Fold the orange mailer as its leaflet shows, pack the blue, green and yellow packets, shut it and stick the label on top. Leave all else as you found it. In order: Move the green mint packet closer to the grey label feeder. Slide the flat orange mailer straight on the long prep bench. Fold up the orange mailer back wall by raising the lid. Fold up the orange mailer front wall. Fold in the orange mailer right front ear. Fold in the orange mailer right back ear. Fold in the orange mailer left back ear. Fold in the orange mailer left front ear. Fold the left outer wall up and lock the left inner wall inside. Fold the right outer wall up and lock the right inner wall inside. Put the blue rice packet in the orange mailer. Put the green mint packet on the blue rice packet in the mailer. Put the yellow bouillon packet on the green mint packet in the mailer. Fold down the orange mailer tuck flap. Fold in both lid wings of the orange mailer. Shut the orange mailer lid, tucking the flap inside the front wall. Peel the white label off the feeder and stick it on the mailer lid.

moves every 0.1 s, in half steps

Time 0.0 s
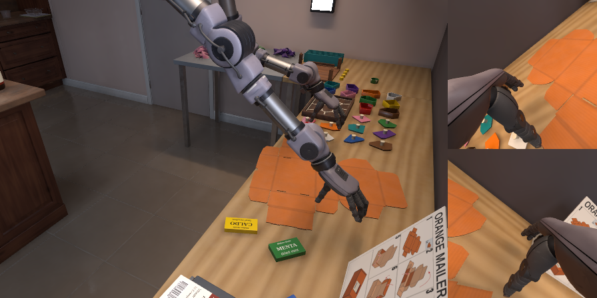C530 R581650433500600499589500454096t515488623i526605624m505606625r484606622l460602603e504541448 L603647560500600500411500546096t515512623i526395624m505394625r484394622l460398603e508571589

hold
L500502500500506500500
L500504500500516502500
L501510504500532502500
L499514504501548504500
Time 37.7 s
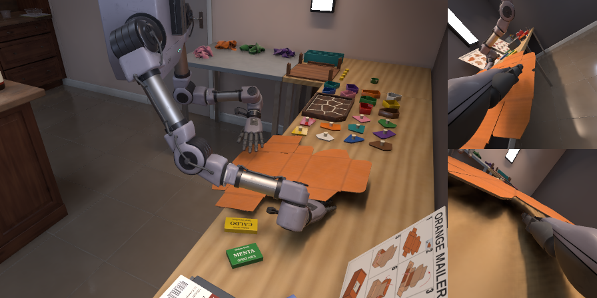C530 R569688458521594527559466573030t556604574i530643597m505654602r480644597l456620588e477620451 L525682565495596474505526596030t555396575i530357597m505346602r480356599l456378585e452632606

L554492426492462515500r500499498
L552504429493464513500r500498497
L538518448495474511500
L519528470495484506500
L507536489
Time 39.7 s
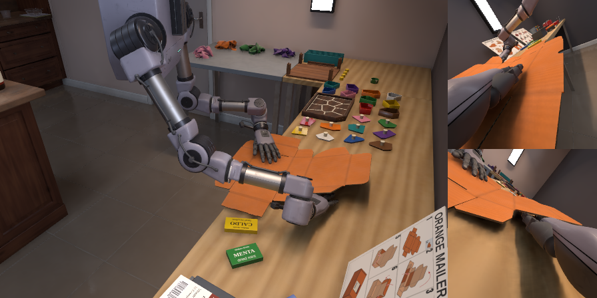C530 R572685463520594527556466576030t555604574i530644596m505654602r480644597l456620588e480620454 L536689551495593464480534592031t555396575i530356597m505345599r480353594l456377584e458633593

R523466561498488502500t501500500 Lm500504506
R516460560496486502500i500500499 Li500500499m500505506l501505505
R503454561496486502500t501500500i500501499l499504495 Li500501500m500506507r501506507
R488448555496488502500i500499500 L492514501r501506508
R469446547498492504500i500499501 Lr501507508
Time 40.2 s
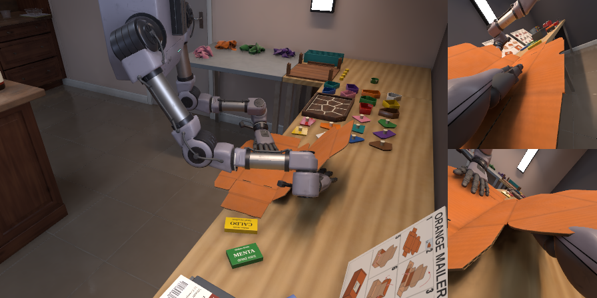C530 R573674477516595527547469583029t555604574i530643597m505654602r480644597l456619589e481621463 L536689551495593464480535592029t555396575i530357597m505346602r480354596l456378585e458633593

R450452537496496504500 Li500499500m500505505r501507508
R438458533
R428468534498500502500 Lm500505505r501507508l501505505
R424482534498500502500t503499500
R424498534
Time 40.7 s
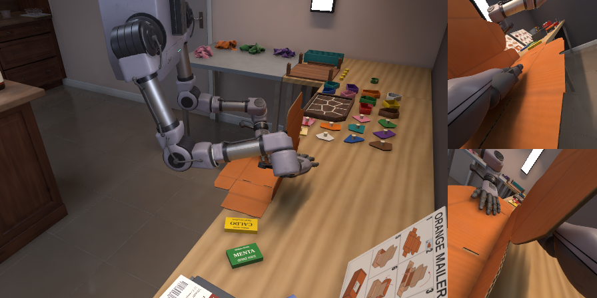C530 R557665486514596524547472584029t553605575i530643597m505654602r480644597l456620588e465629470 L536689551495593464480535592029t555396575i530356597m505347602r480355597l456379586e458633593

R424514534 Lr501506507
R426530532t504499500 Lr501506506
R432542531 Lm500504505
R447542524
R462536518t504498500 Lr501507507
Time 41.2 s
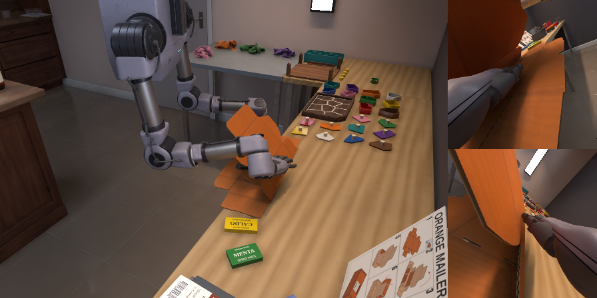C530 R541673493514596525547472584029t555604574i530643597m505654602r480644597l456620588e448633477 L536689551495593464480535592030t555396575i530356597m505347602r480355597l456379586e459633593

R479522510 Lm500504504
R490512503 Lm500503504l501504505
Rt504499500
Lm500503503r501507508
R496504500t503499500 Lm500507507l501503504
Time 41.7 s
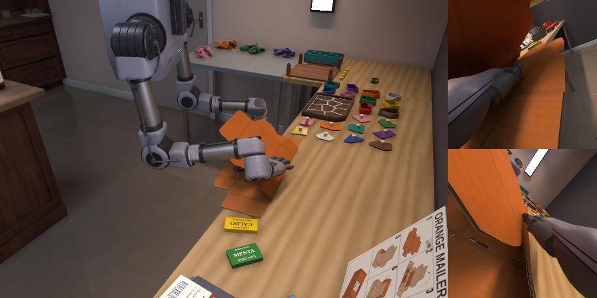C530 R540675494514596525547471583029t554605574i530643597m505654602r480644597l456620588e446634478 L536689551496593464481535592029t555396575i530356597m505347603r480355597l456379586e458633593

Rt505498500 Lm500504503
Lm500503502r501507507
Rt506498500 Lm500503501r501506506l501502502
hold
Rt507497500 Lm500503501r501507507
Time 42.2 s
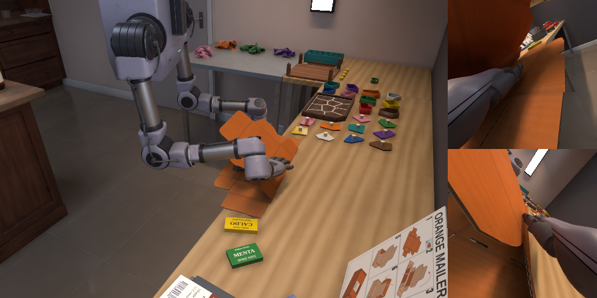C530 R540675494514596525547471583029t554605574i530643597m505654602r480644597l456620588e446634478 L536689551496593464480535592029t555396575i530356597m505347601r480355597l456378586e458633594

Lm500504503l501502502
Lm500501501
Ll501503503
Lm500500501
Rt506498500
Lm500502502r501509509
Lm500503504
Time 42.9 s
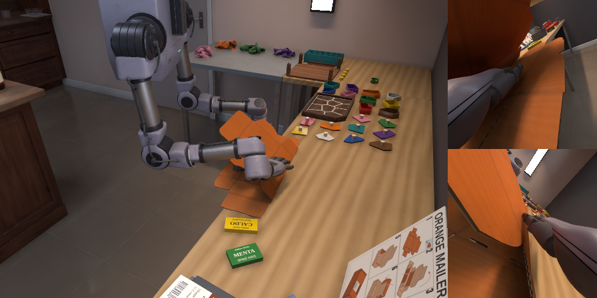C530 R540675494513596525547471583029t554605574i530643597m505654602r480644597l456620588e446634478 L536689551495593464480535592030t555396575i530356597m505346601r480355596l456378585e458633593

R498502498t507497500
R504496496
R521482488t508497500 Lm500504505r501509510
R545464477l500499500
R570458465t504498500 Ll501503504
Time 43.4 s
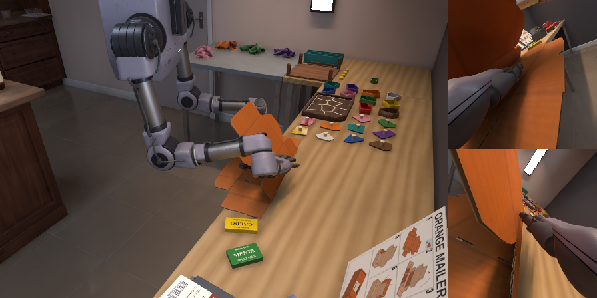C530 R546670491514596524547472584032t561602574i530643597m505654602r480644597l456619589e451633476 L536689551495593464480535592030t555396575i530356597m505346602r480355597l456378585e459633593

R589464458t502499500 L492510503
R594482452t500500501l499504495 L492500503
R590504450502500498500t496502500 L493482505508502505500r501509509
R565516443t494502500 L494456513506506499500
R522514432502504496500t495502500 L502430522501512490500m500499499r501507507l500499499
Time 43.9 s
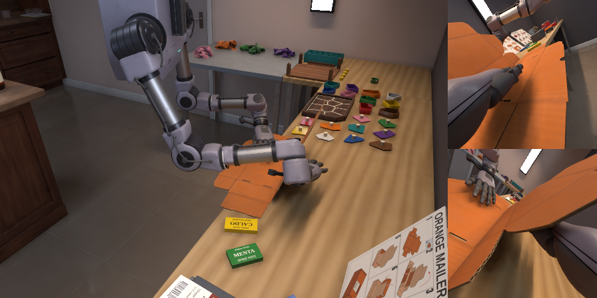C530 R566668478514596526547471584030t557603574i530643597m505654602r480644597l456620589e473626465 L535683552496594466483533593028t555396575i530356597m505350606r481363606l456381589e457634594

R479506419502506498500 L512410521498516484500m500497497r500497497l499498497
R446498406500506498500 L523398511498518484500m500497496r499494493l499497497
R432488402500506498500 L536392488499514488500
R427484399500508500500 L546386465499510494500r499495494
R425484399502508500500 L552388449500506500500
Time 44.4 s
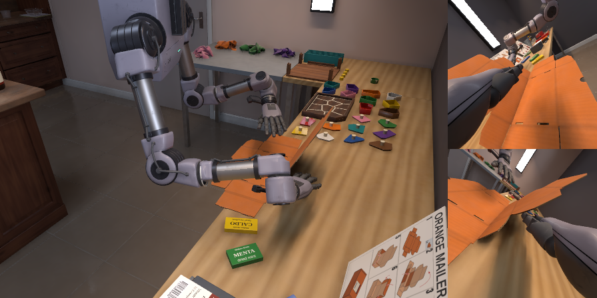C530 R552666454517595525552470580030t556604575i530643597m505654602r480644597l456620588e459625444 L543656550501593465497535593029t555396575i530356597m505347602r480357598l456378585e465633596

R426484403502506500500 L552392447502506502500
R420488419502508498500 L547402453502504500500
R415492448502508498500 L536422464
R399500483506510497500 L521448476500502500500
R392504516509510495500 L509476489
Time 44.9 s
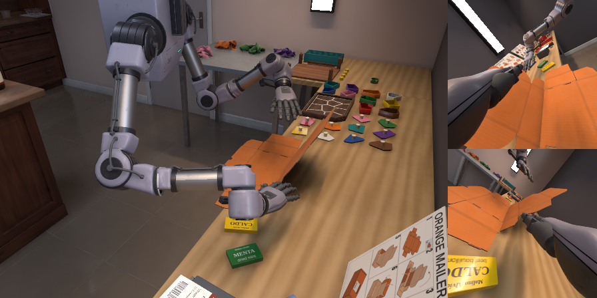C530 R530664440521594527557466575030t556604575i530643597m505654602r480644597l456620588e434612421 L553636541500594466500534594029t555396575i530356597m505347602r480356597l456378585e481629583

R391502542511512491500
R401496560513512489500 L500500500
R429482575515510488500
R459468594518510484500
R484456611522508480500
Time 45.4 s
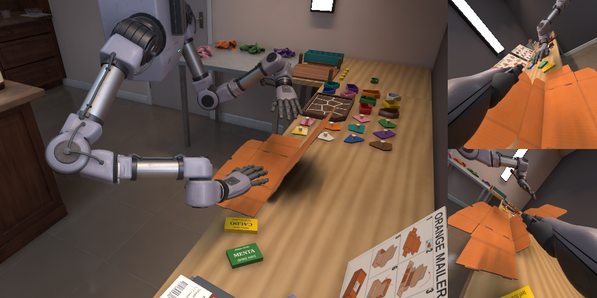C530 R512659459534587535559451564030t556604575i530643597m505653602r480644597l456620588e411597413 L553636540500594465500535594029t555396575i530356597m505347602r480356597l456378585e482628582

R493450618523508478500
R499446617523508476500
R500448613521508478500
R500458595518506482500
R501470568513504487500
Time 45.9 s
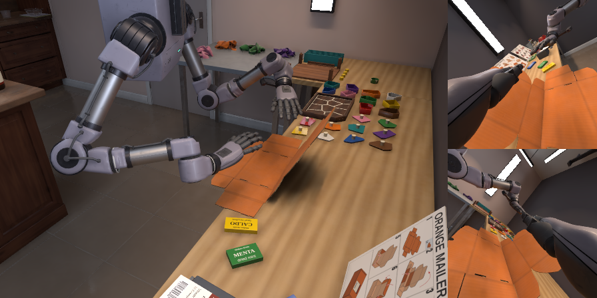C530 R512646487551572547552431550030t556604575i530643597m505653602r480644597l456620588e398612437 L553636541500594466500534594029t555396575i530356597m505347602r480356597l456378585e482628582

R500484536507502493500
hold
hold
hold
R502500500
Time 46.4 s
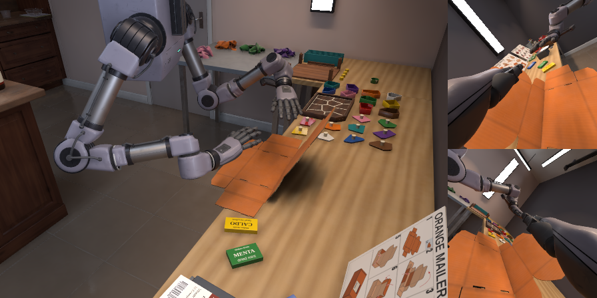C530 R512645490553570548551429549030t556604575i530643597m505653602r480644597l456620588e397615445 L553636541500594465500535594029t555396575i530356597m505347602r480356597l456378585e482628582

hold
hold
Lt504502501i500502502
Lt519519511i499510510m500506506r501508508l500501501
Lt522547529i498518517m500518515r505547523l505521515
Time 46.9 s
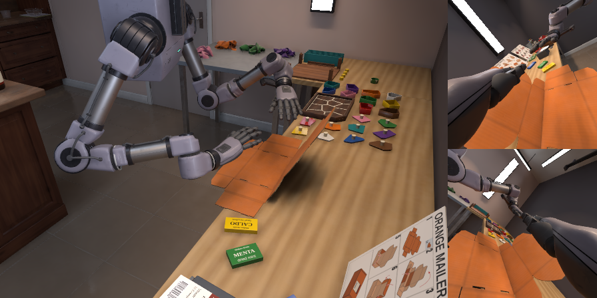C530 R513645490553570548551429549030t556604575i530643597m505653602r480644597l456620588e397616445 L553636541500594465500535594034t567405580i530362603m505350605r480361602l456379587e482628582

Lt500576544i497526520m500534520r508590505l513562513
Lt457590540i497526517m500535517r507590466l516580482
Lt445571522i498518510m500525509r504554447l511558461
Lt458540505i499511505m500515503l504523462
Lt482519497
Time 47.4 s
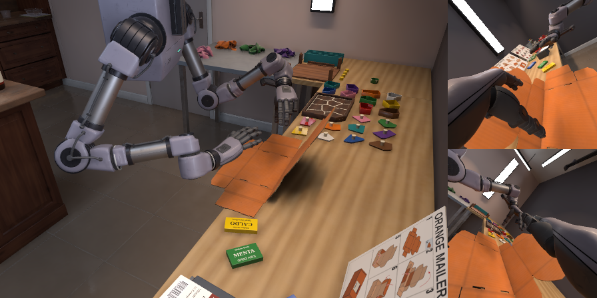C530 R512645490553570548551429549030t556604575i530643597m505653602r480644597l456620588e397616445 L553636541500594465500535594096t523507625i526393624m505392625r489459568l473462563e482628582

Lt489508498m500503500
Rt503498501i500498502 Ll500500498
Rt518481511i499491510m500493506r501492508l500499500
Rt521453530i498480519m500480516r505452523l504481512
Rt500425544i497473521m500465520r508409504l513440510
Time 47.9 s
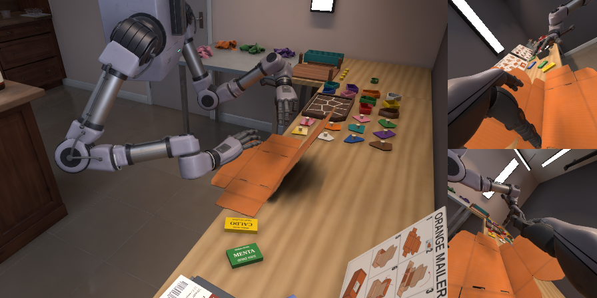C530 R512645490553570548551429549045t576575594i529630611m505640613r483614617l459608598e397616445 L553636541500594465500535594096t515512623i526394624m505393625r489460567l473462560e482628582

Rt457410540i497473517m500464516r507410465l516422479
Rt445429521i498481509m500476508r504447447l511443460
Ri499490504m500487503l504478465
Rt482481497r500498487
Rt489492497l500499494
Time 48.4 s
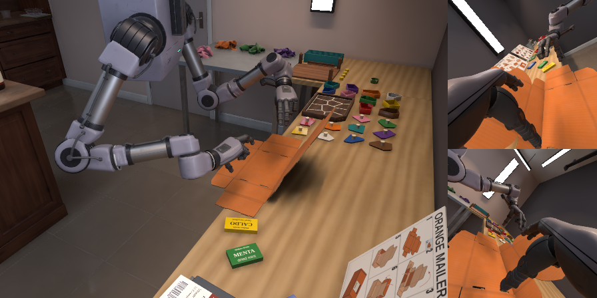C530 R512645490553570548551429549096t521490624i526606624m505607625r489540567l473537564e397616445 L553636541500594465500535594096t515512623i526394624m505393625r489460567l473462560e482628582

Rt493496499r500500499l500500496
B499501499
B495507492
B488518480
B479530466
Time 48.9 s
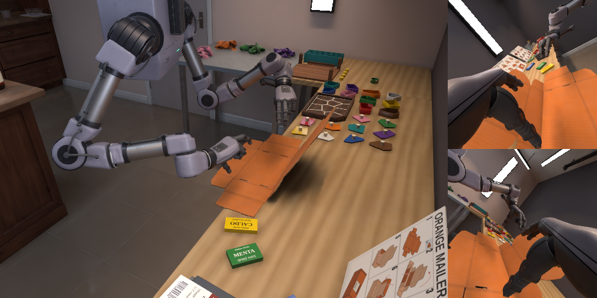C530 R509644491554570546552429547096t515488623i526605624m505607625r489540566l473537560e393616449 L551636540499594465503535594096t515512623i526394624m505393625r489460567l473462560e481628584

B472541454
B468548447
B465553442
B464554440
B466551442
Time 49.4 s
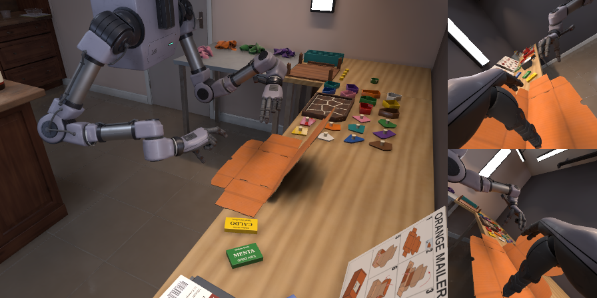C530 R486645506562570534561429536096t515488623i526605624m505607625r489540566l473537560e366616485 L537636547492594467521534592096t515512623i526394624m505393625r489460567l473462560e478628601

B469546448
B475538458
B482527470
B490515483
hold
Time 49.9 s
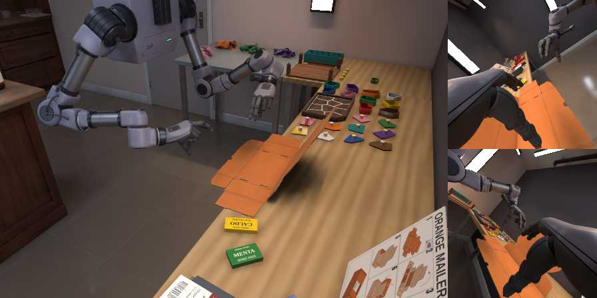C530 R475645517566570527564429528096t515488623i526605624m505607625r489540566l473537560e351616514 L530636551488594468532534588096t515512623i526394624m505393625r489460567l473462560e478628614

hold
hold
hold
hold
hold
hold
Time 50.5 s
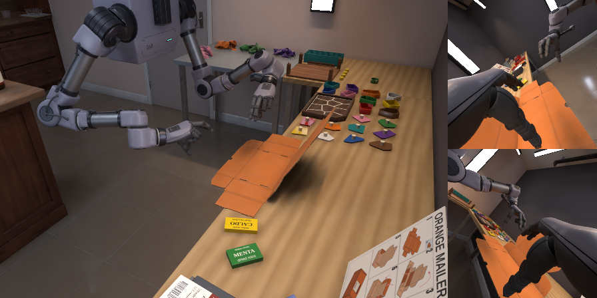C530 R475645516566570527564429528096t515488623i526605624m505607625r489540566l473537560e351616514 L530636550488594468532535588096t515512623i526394624m505393625r489460567l473462560e478628614

hold
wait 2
R500510500e500510500 L500510500e500510500
R500524500e500524500 L500524500e500524500
R500540500e500538500 L500542500e498538500
R500552500e503546503 L500552500e496544501
